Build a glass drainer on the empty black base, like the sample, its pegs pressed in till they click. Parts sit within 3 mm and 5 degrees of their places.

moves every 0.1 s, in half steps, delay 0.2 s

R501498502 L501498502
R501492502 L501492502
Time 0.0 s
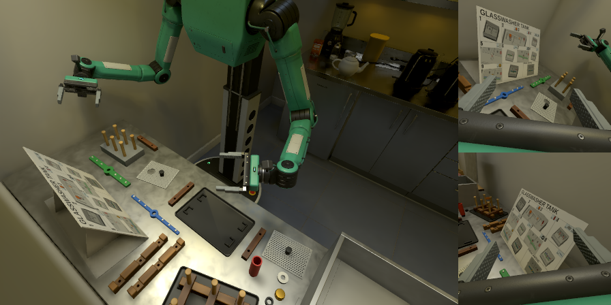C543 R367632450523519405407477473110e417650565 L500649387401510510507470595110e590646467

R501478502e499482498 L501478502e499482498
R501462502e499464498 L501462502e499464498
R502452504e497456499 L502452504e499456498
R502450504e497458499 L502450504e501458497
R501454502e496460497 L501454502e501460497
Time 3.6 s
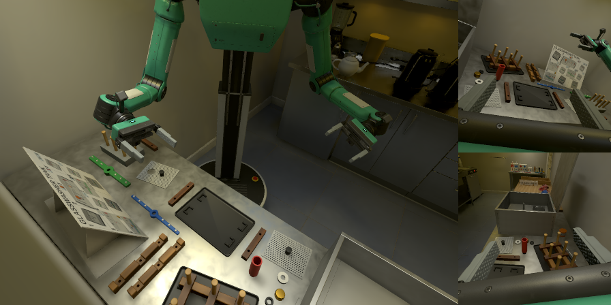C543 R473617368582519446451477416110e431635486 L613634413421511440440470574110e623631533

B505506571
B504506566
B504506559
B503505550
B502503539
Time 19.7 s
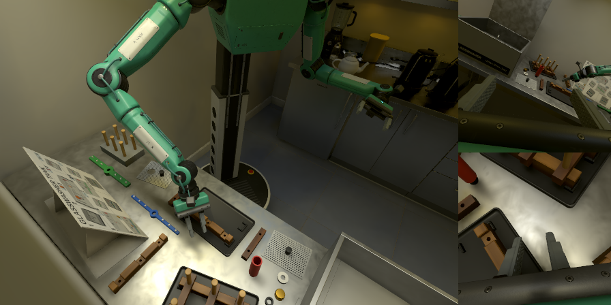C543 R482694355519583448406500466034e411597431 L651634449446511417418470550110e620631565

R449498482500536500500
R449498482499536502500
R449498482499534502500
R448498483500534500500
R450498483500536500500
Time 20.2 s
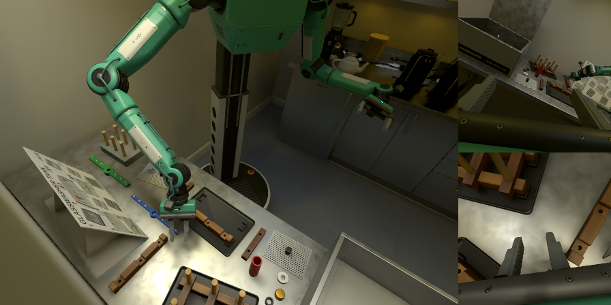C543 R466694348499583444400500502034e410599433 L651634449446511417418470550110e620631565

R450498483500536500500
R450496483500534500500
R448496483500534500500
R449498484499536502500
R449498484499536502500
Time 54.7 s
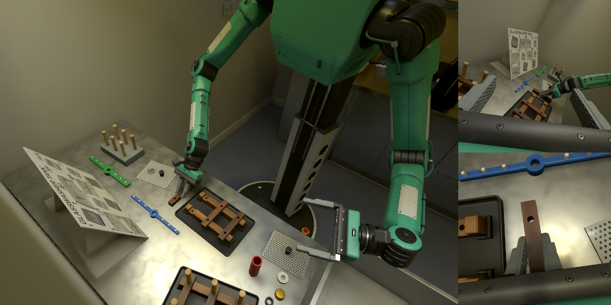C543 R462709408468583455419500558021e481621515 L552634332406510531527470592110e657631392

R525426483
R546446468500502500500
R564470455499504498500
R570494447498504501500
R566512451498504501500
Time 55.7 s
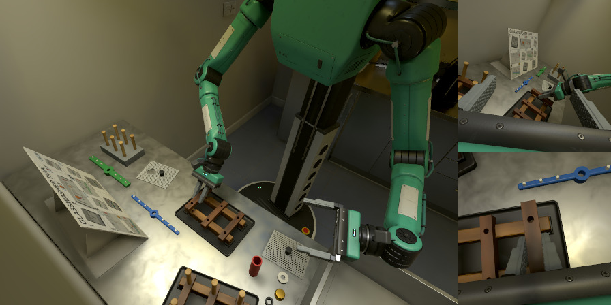C543 R482698393465583456421500562021e487625504 L552634332406510531527470592110e657631392

hold
R501502502
R501504502
R501508502
R501512502
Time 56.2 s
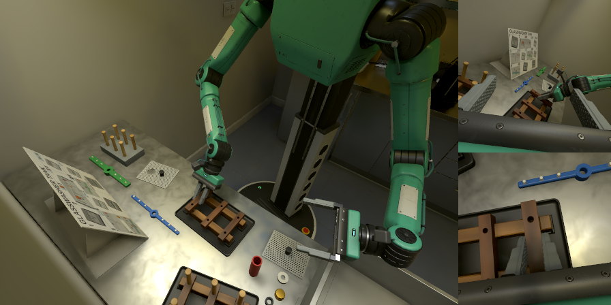C543 R482699392465583456421500562021e487625504 L552634332406510531527470592110e657631392

R500512503
R500512503
R500514503
R502516503
R502512503
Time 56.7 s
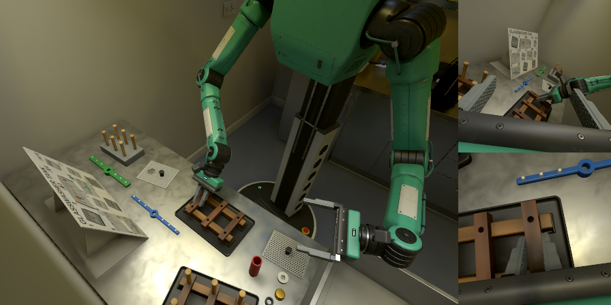C543 R482703392465583456421500562021e489626503 L552634332406510531527470592110e657631392

R501504502
R501504502
hold
hold
R501504502500500500515
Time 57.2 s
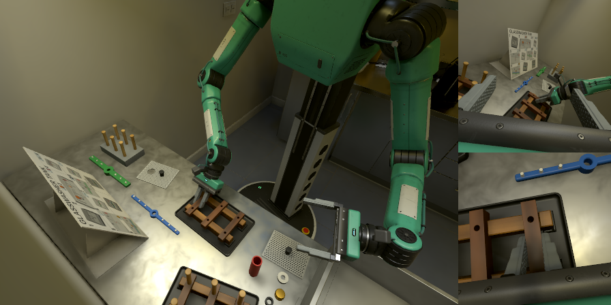C543 R482704392465583456421500562021e489626502 L552634332406510531527470592110e657631392

hold
hold
hold
R500488503e504502505
R500472503
R500458503
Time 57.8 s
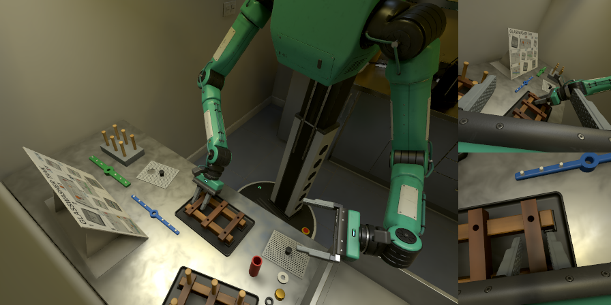C543 R482704392465583456421500562036e490627503 L552634332406510531527470592110e657631392

R500448503
R486448518500506500500
R462456545498518501500
R442470569497524500500
R434480580498522501500
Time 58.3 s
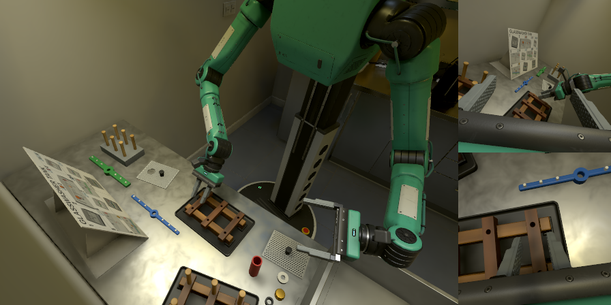C543 R480693395464583457424500565036e485624509 L552634332406510531527470592110e657631392

R429486584498520501500
R427490585497524502500
R426490584498526504500
R424488581500526503500
R422488579498526501500
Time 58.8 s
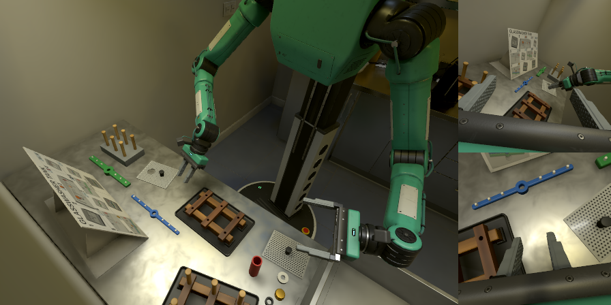C543 R461688417454581465440501580036e481620527 L552634332406510531527470592110e657631392

R422488579498526501500
R420486576500526503500
R419486574500526503500e493482536
R419486572500524503500
R418486570500524503500
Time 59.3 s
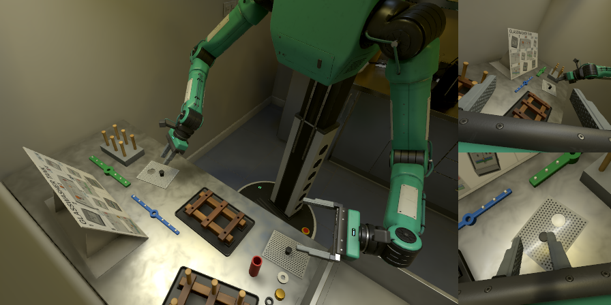C543 R436685440444580478464501593036e477613540 L552634332406511531527470592110e657631392

R415484570500526503500
R414484568500526503500
R414484565500524503500
R416484564500524503500
R427484555500522503500
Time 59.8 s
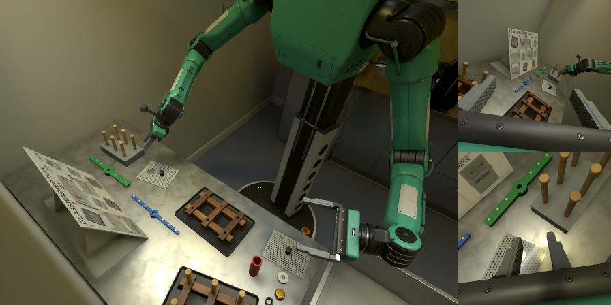C543 R415681457439579490485501599036e474607547 L552634332406511531527470592110e657631392

R442486543501518502500
R465490527501512502500
R489496511
hold
hold
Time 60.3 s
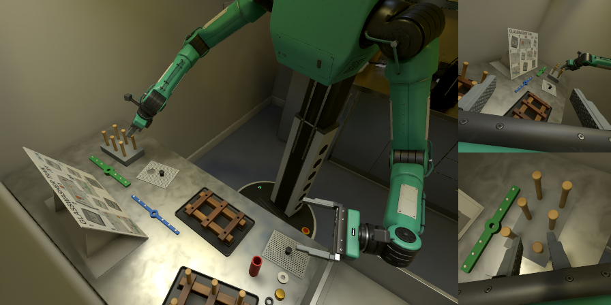C543 R399678469437578501501500600036e472604547 L552634332406511531527470592110e657631392

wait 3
R503498500
hold
R503498500
hold
hold
R502520499
R502542499
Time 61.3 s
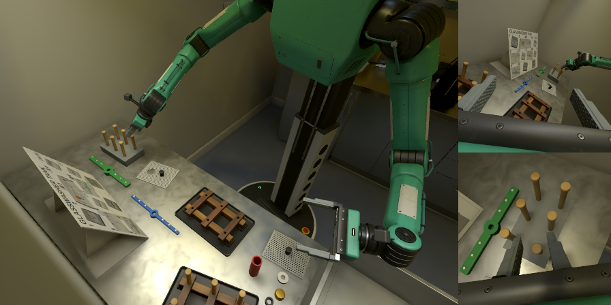C543 R399679469437578501501500600036e472605547 L552634332406511531527470592110e657631392

R503554500
R503556500
R503550500
R503538500
R501520502
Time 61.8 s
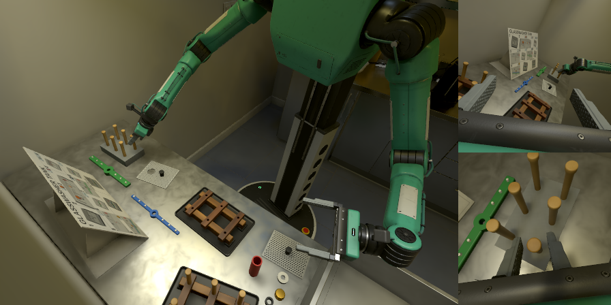C543 R399692468437578501501500600036e474610541 L552634332406511531527470592110e657631392

hold
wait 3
R501498502
R500498503
hold
hold
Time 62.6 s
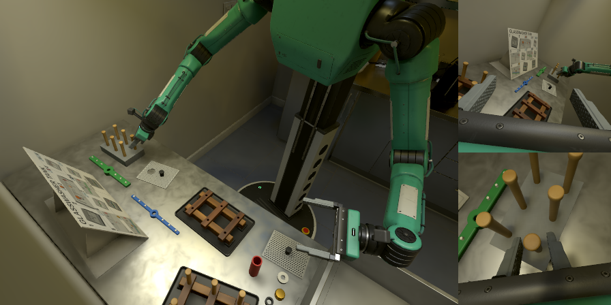C543 R399695468437578501501500600036e475611540 L552634332406511531527470592110e657631392

hold
R501498502500500500464
hold
hold
hold
hold
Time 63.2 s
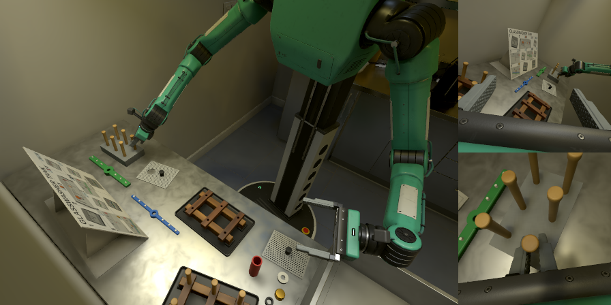C543 R399695469437578501501500600012e475611540 L552634332406511531527470592110e657631392

hold
R503488500
R503470500
R501452502
R501442502
R516446488499494498500
R540460461500484500500
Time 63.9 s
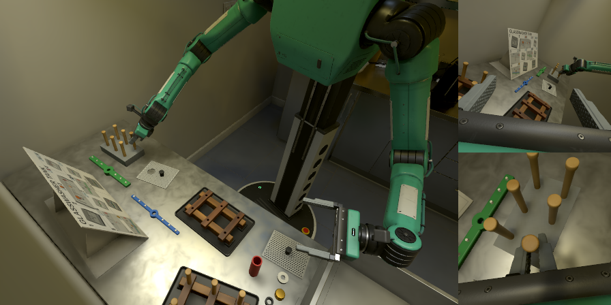C543 R399688469437578501501500600012e473607544 L552634332406511531527470592110e657631392

R560476440500482500500
R570486430500484500500
R574494426500482500500
R574498426498482501500
R574498426498480501500
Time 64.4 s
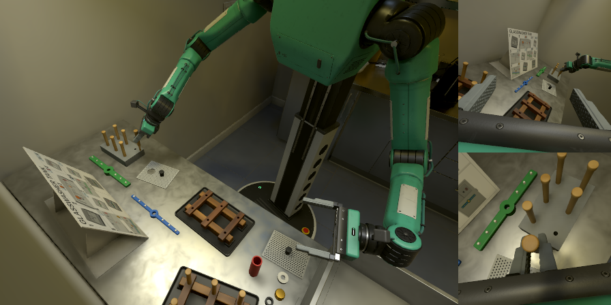C543 R414680453438578491485500599012e474609542 L552634332406511531527470592110e657631392

R573498427500480500500
R573498427500480500500
R574498426500480500500e516526459
R574498426500480500500
R575498428498480501500
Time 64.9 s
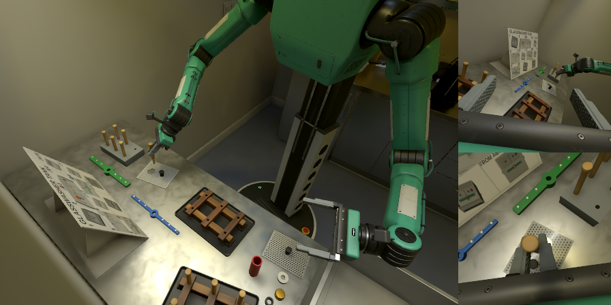C543 R433680434440578480469500595012e477615533 L552634332406511531527470592110e657631392

R575498428498478501500
R575498428500478500500
R574498426499480498500
R575498428499480498500
R575498428500480500500
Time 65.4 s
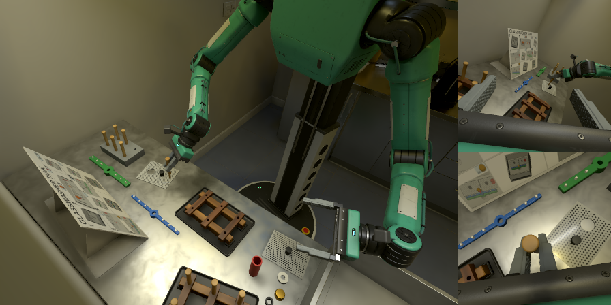C543 R455680411446578468449501586012e481621520 L552634332406511531527470592110e657631392

R575498428500480500500
R575496428500480500500
R577498429500478500500
R575498431500480500500
R575496431499480498500
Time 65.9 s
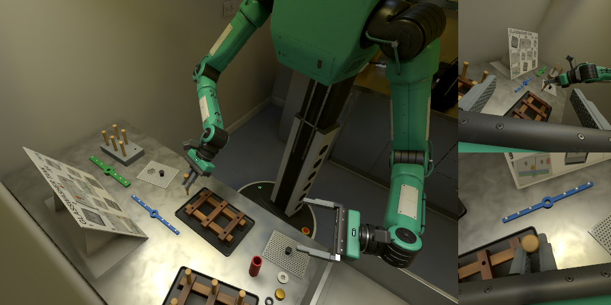C543 R474680392452578459435500576012e486624503 L552634332406511531527470592110e657631392

R575498431499480498500
R575498431498480501500e533506436
R577498429498482501500
R575500431499484498500
R564502442500482500500
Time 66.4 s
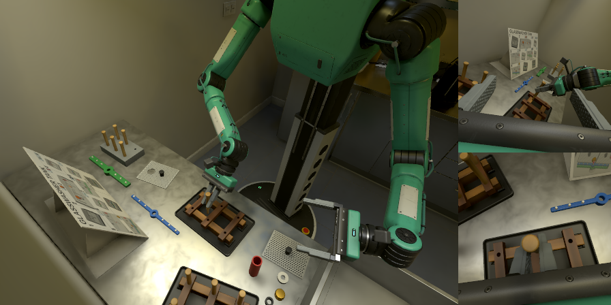C543 R495680372461577450422500562012e494625486 L552634332406510531527470592110e657631392

R543508461500482500500
R525508480500488500500
hold
R501498502499498498500
hold
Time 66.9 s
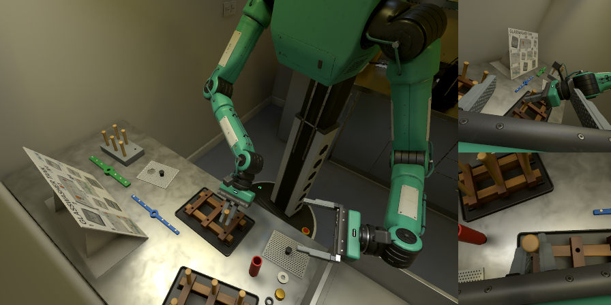C543 R508682360468578446414500551012e498624477 L552634332406511531527470592110e657631392

hold
R500500503
R500504503
R500508503
R501510502
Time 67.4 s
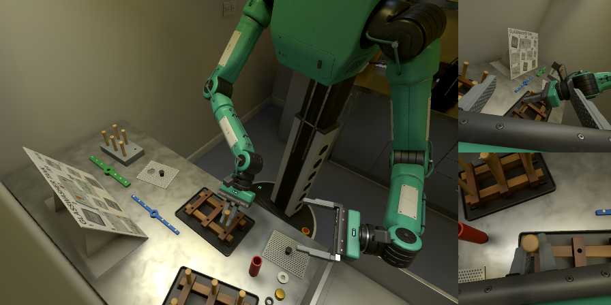C543 R507683360468578445414501551012e498624477 L552634332406510531527470592110e657631392

R502512503
R501512504
R500512503
R501512502
hold
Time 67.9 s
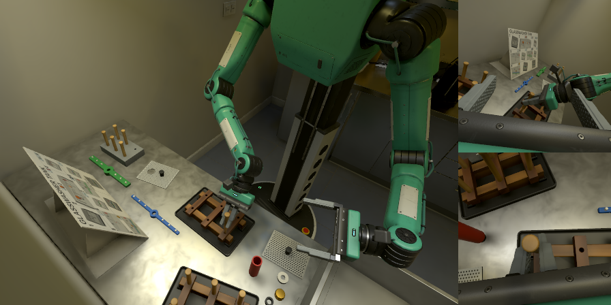C543 R507686360468578445414501551012e499625477 L552634332406510531527470592110e657631392

R500502503
hold
hold
R500508503
R500522503
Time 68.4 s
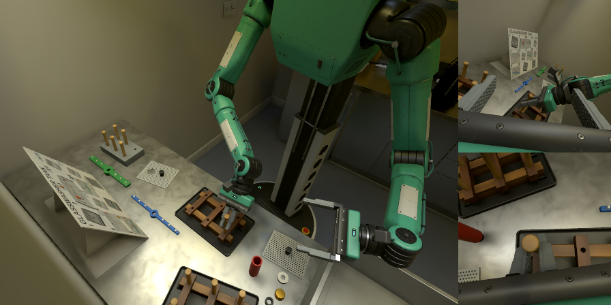C543 R507688359469578445414501551012e499625476 L552634332406510531527470592110e657631392

R501528504
R500530503
R500536503
R500538503
R500526503
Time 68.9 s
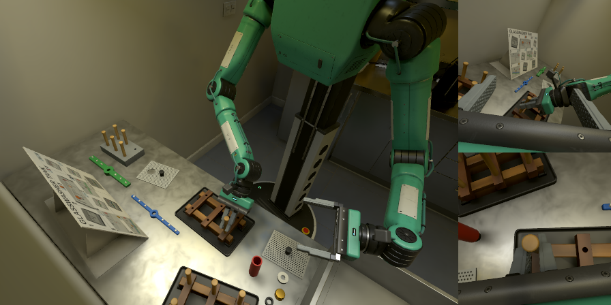C543 R507694359468577445414501551012e502625475 L552634332406510531527470592110e656631392

R501524504
R501516504
R501510504
R501508504
hold
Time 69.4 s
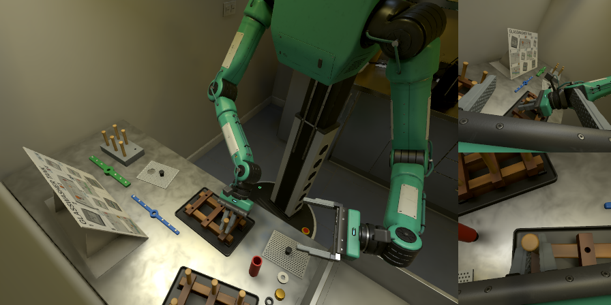C543 R507694359468577445414500551012e502626475 L552634332406510531527470592110e656631392

hold
R501508504502500499524
hold
R501506504
hold
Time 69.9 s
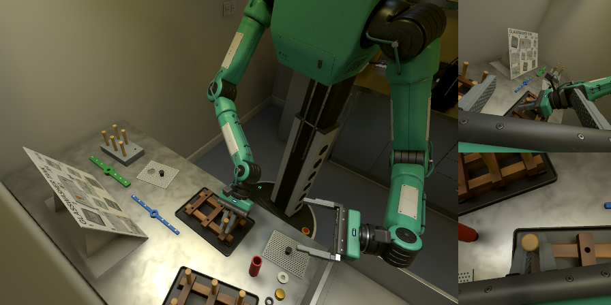C543 R507694360468577445414500551025e502626475 L552634332406510531527470592110e657631392

R501480504
R501454504
R500430503
R500412503
R484420515500506500500e476492514
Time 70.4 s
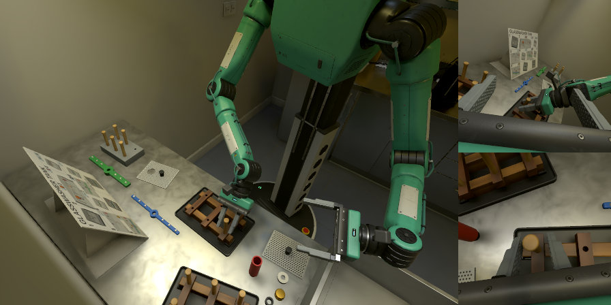C543 R508688360468577445414500551036e499624477 L552634332406510531527470592110e657631392

R455448540500516500500
R431476562500520500500
R420488570500518500500
R417496573500518500500
R417500573500520500500
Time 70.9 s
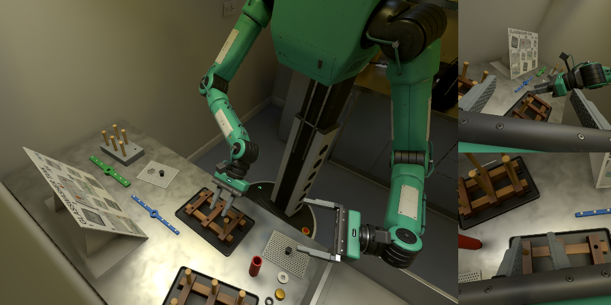C543 R497673369463578449420501560036e490623487 L552634332406510531527470592110e657631392

R419500574500520500500
R420498573500520500500
R419500574500522500500e483494559
R419500574498522501500e485494558
R417500576498522501500e481490556
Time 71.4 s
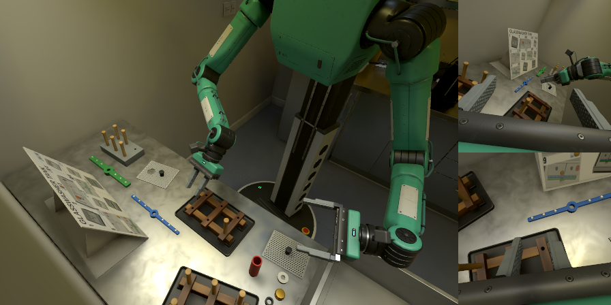C543 R471673391453578458434501575036e482622505 L552634332406510531527470592110e657631392

R417498573500520500500e481486550
R417500573500520500500
R419500574501522502500
R421500575500522500500
R420498573500520500500
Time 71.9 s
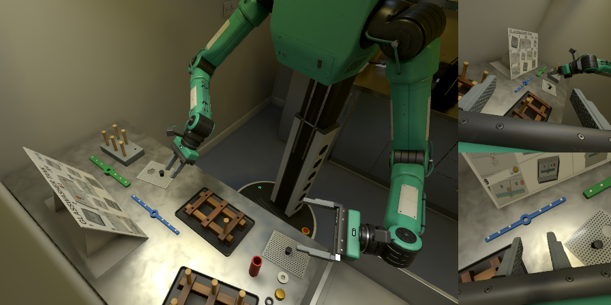C543 R448673411445578468451501587036e477618520 L552634332406511531527470592110e657631392

R419498574500520500500
R419500574500522500500
R421500575500522500500
R421498575500522500500
R420498573501520502500
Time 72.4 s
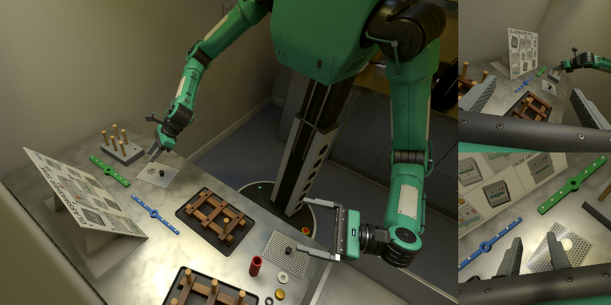C543 R426673431440578480469501595036e473612532 L552634332406511531527470592110e657631392

R422500572501520502500
R421504575500520500500
R421510575500520500500
R435526559500522500500
R460554537500522500500
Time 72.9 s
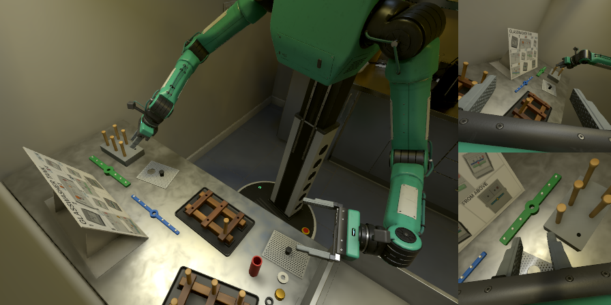C543 R405674450438578491486501599036e470607539 L552634332406511531527470592110e657631392

R474568515500518500500
R472564504
R470554501
R473544501
R481528502
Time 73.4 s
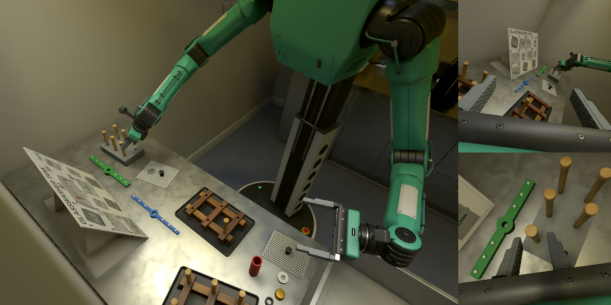C543 R393691457437578500501501600036e472611529 L552634332406511531527470592110e657631392

R493512501
hold
hold
hold
R503498500500500500464
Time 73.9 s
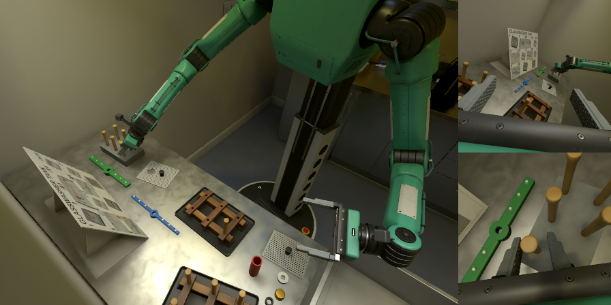C543 R390695457437578500501501600036e472612526 L552634332406511531527470592110e657631392

R504498499
hold
R503494500
R503480500
R502462499
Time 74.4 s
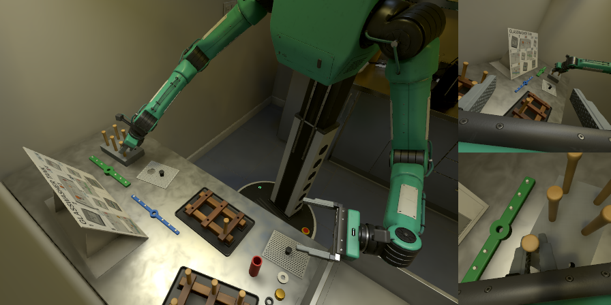C543 R390695456437578500501501600012e472612526 L552634332406511531527470592110e657631392

R501446502
R506440498
R528450478500490500500
R554466455500480500500
R571482441500478500500
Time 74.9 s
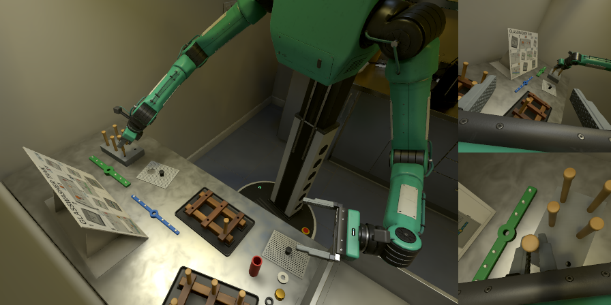C543 R392683455437578499499501600012e470609532 L552634332406511531527470592110e657631392

R579492435500480500500e516520488
R582498433500480500500
R584498432500476500500
R582498433500476500500
R582500433498476501500
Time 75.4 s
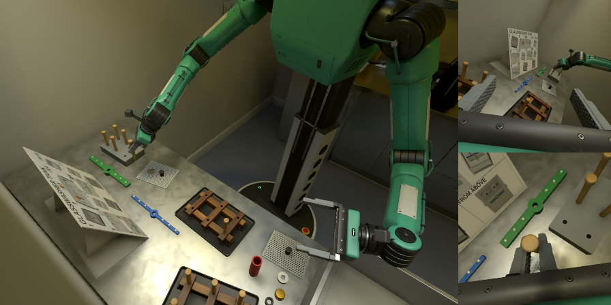C543 R412680438439578486479500598012e473612530 L552634332406511531527470592110e657631392

R582498433498476501500
R582498433500476500500
R582498433500476500500
R584498432499476498500
R583498434499476498500
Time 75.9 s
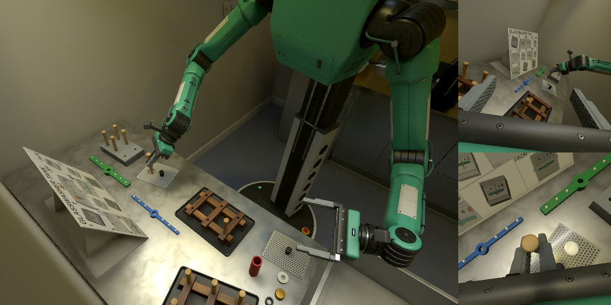C543 R434680419443578473457500590012e476617522 L552634332406511531527470592110e657631392

R583498434500476500500
R583496434500476500500
R583498434500476500500
R583500434500476500500
R583498434500476500500
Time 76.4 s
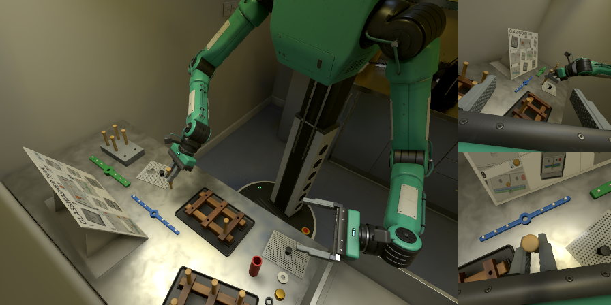C543 R460680398452578459436500577012e480620511 L552634332406511531527470592110e657631392

R583496434500476500500e523512449
R584498436499478498500
R583502437499480498500
R578504441498480501500
R558506457500480500500
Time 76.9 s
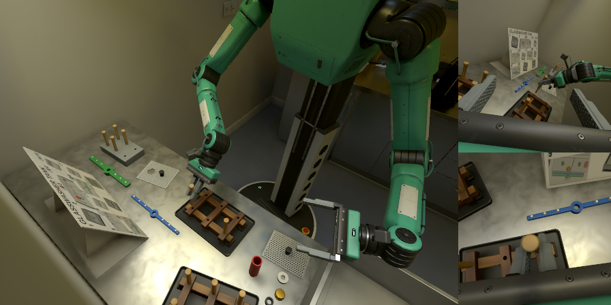C543 R481680381461578451422501563012e486623496 L552634332406510531527470592110e657631392

R533510477500482500500
R512506493
R504500502
hold
hold
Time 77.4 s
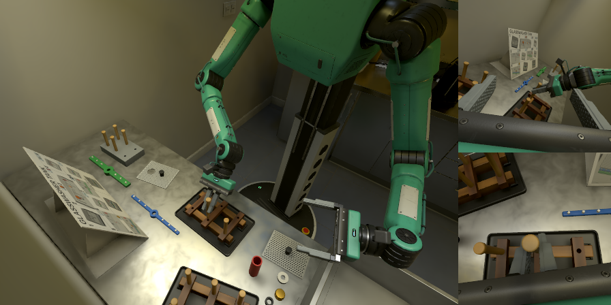C543 R492683372468578446414500551012e488623490 L552634332406511531527470592110e657631392

R500500503500498500500
R500504503
R501508504
R501512504
R500512503
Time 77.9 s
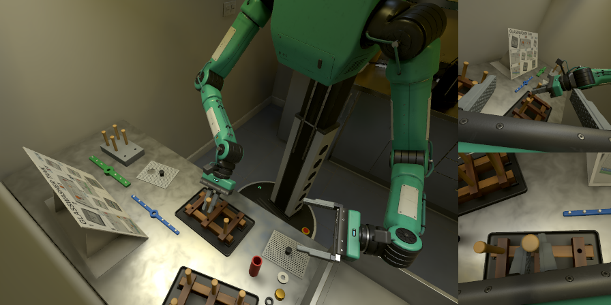C543 R492683372468578446414500550012e488623490 L552634332406510531527470592110e657631392

R500512503
R501510502
R501508502
hold
hold
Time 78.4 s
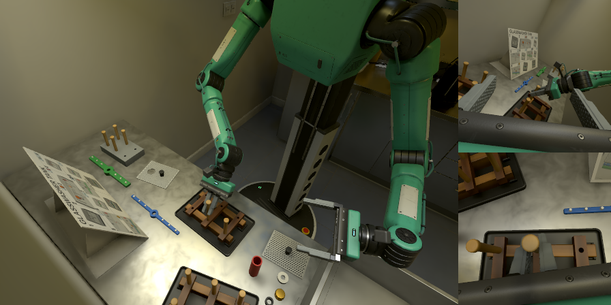C543 R492687372468578446414500550012e489624490 L552634332406510531527470592110e657631392

hold
R501510504
R502522503
R501528502
R501532502
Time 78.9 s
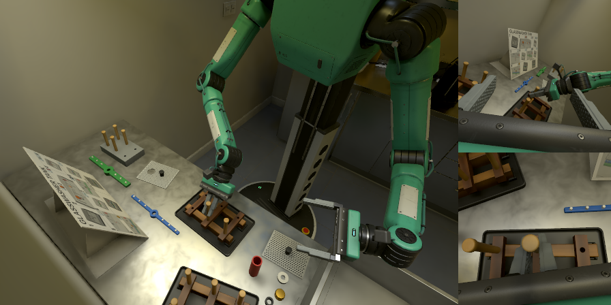C543 R492690372468577445414500551012e490624490 L552634332406510531527470592110e657631392

R501534504
R501538504
R501528504
R502524506
R502516506
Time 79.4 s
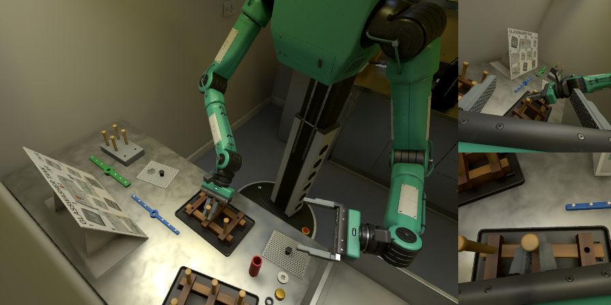C543 R492694372467577444414500551012e492625489 L552634333406510531527471592110e656631392

R502508506
R502506506
hold
hold
R502506506502500499523
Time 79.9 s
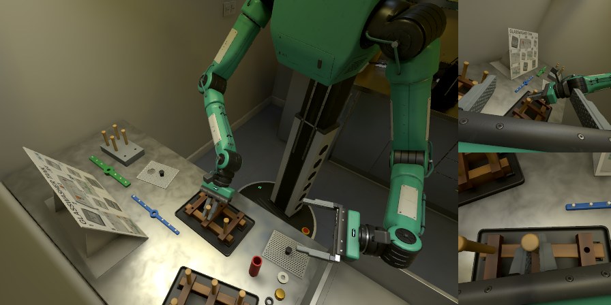C543 R492694372468577445414500551013e492625489 L552634332406511531527470592110e657631392

hold
hold
hold
R501482502
R500456503
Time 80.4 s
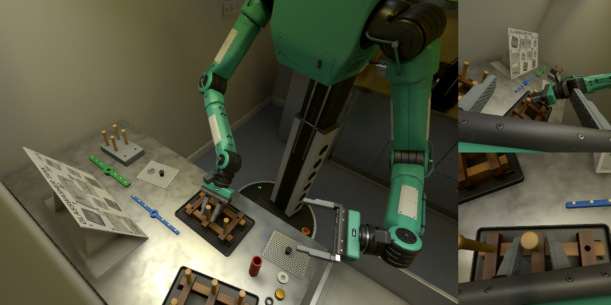C543 R492694372468578446414500551036e492625489 L552634332406510531527470592110e657631392

R500430503
R500410503e475486507
R485418517500506500500
R459448545500516500500
R440476565500520500500
